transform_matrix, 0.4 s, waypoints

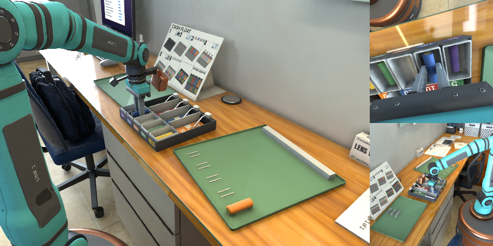R 415 384 54, 0 0 -100, -21 98 0, 21. Camera 198 -577 561, 34 80 -50, 92 -39 0
matrix: -0.978 -0.207 0.004 0.415 -0.207 0.978 -0.003 0.384 -0.003 -0.004 -1.000 0.054; gripper: 0.021

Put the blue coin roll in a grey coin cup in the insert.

matrix: -0.978 -0.207 0.005 0.415 -0.207 0.978 -0.003 0.384 -0.004 -0.004 -1.000 0.035; gripper: 0.000
